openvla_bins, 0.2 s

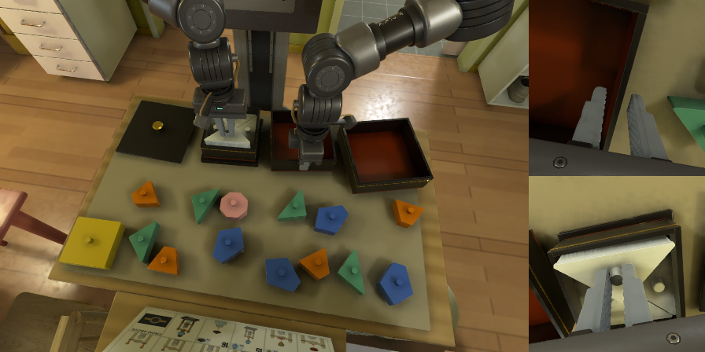R -91 -111 714, 2 48 88, -100 -5 6, 12. L 98 -39 730, -2 46 89, 0 89 -46, 22. Base. Camera 696, 1 -46 -89

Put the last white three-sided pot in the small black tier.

128 132 136 128 128 128 21 129 133 138 128 128 128 52 128 128 128
